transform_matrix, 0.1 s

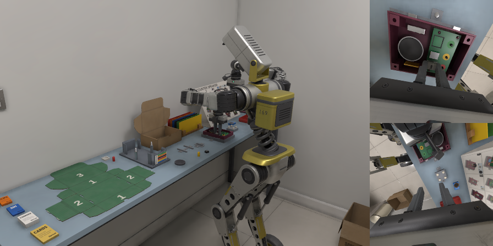R 381 -219 252, 0 0 -100, 100 1 0, 39. L 381 -71 44, 0 1 -100, -98 -20 0, 21. Base. Camera -900 1265 727, 73 -61 -32, -64 -77 0
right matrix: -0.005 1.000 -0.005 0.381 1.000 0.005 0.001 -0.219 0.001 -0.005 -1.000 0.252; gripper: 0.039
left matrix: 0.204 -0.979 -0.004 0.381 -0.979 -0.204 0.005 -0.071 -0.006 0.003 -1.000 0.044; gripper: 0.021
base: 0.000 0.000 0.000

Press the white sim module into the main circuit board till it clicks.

left matrix: 0.204 -0.979 -0.003 0.381 -0.979 -0.204 0.005 -0.071 -0.005 0.002 -1.000 0.041; gripper: 0.000
